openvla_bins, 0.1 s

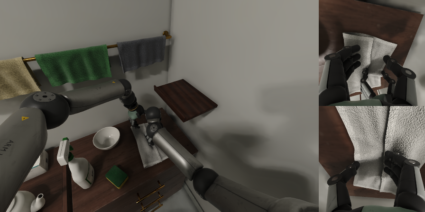R -17 194 796, 5 66 75, -87 39 -29, 60, tips 0 -39 145, 23 39 147, 0 38 147, -23 38 147. L -111 95 820, 20 60 77, 85 -51 17, 55, tips 0 37 145, 23 -36 146, 0 -36 147, -23 -36 146. Base. Head -8 42. Camera 706, 0 -74 -67

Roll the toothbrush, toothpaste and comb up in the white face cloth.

128 128 128 128 128 128 122 128 128 128 128 128 128 128 128 128 128 128 128 134 127 134 131 126 128 114 128 128 128 128 128 128 128 128 128 128 128 128 128 128 128 128 128
